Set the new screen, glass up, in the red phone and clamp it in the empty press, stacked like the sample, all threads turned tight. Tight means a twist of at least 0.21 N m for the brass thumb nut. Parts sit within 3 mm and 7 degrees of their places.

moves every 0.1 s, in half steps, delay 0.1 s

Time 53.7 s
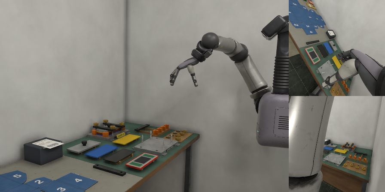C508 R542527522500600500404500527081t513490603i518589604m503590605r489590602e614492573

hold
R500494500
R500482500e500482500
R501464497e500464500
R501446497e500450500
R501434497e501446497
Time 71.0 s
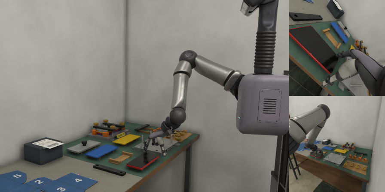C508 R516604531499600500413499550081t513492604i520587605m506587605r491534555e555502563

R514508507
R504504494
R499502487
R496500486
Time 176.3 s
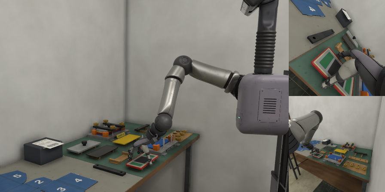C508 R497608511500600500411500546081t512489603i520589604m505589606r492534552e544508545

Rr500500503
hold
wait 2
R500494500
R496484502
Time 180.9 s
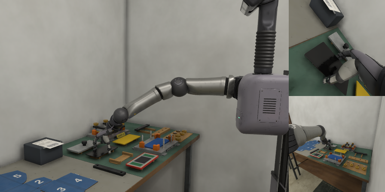C508 R452609544500600500413500549070t513498604i520580605m505581606r492534555e540533546

Ri500501500m500495500
Rt500504501i500499500m501500500
Rt500510501i500496501m500499500r500500499
Rt500513501i500495501m500497500r500500497
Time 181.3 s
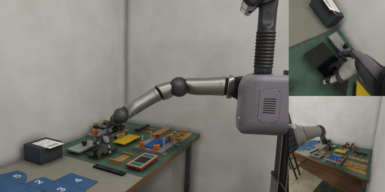C508 R452609544500600500413500549071t513496605i520581605m505579606r492534555e540533546

Rm500495500
Rt500509501i500495501m500494500
Rr500500498
Rr500500498
Rr500500498
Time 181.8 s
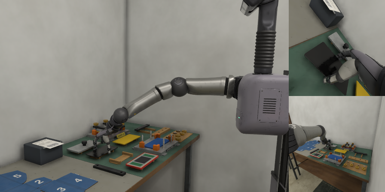C508 R452609544500600500413500549068t513499605i520580606m505580606r492534551e540533546

hold
Ri500496500r500500498
R503494497
R503484497
R516472491r500501499
R538458481
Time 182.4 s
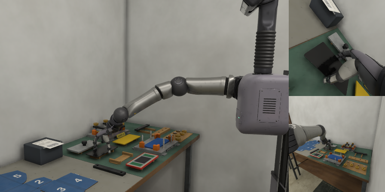C508 R453607544500600500413500549068t513499605i520580606m505580606r492534549e541531547

R572456464
R609460445500498500500r500501499
R636472431
R652482424500496500500
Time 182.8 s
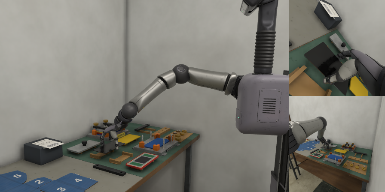C508 R465601537500600501413499549068t513499605i520580606m505580606r492535548e543518551

R654492423e529430511
R650502425e519454504
R632508433501498497500
R602512448
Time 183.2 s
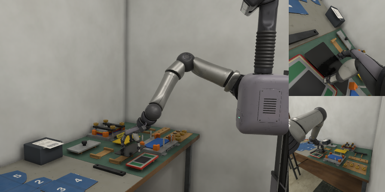C508 R490600525499600501412499547068t513499605i520580606m505580606r492536547e548505553

R565510465
R533506481
hold
hold
